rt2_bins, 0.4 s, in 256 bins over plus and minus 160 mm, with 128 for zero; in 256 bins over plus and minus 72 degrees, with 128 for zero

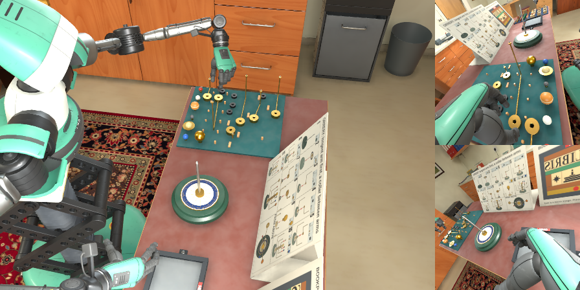R 295 -336 924, -8 88 -48, 96 -5 -27, 96, tips 15 -12 123, 21 106 124, 4 106 125, -13 107 122, -28 104 102. L 552 369 834, -23 -9 -97, -35 94 0, 27, tips 15 -18 124, 15 -75 125, 6 -44 74, -10 -40 66, -21 -39 59. Base. Camera 493 -870 1869, 3 67 -74, 100 -7 -2

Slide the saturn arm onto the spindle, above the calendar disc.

0 128 128 128 128 128 128 0 128 128 128 128 128 128 128 128 128 128 128 128 128 128 128 127 131 119 128 128 128 184 128 128 128 128 128 128 128 128 128 128 128 128 128 128 128 128 128 128
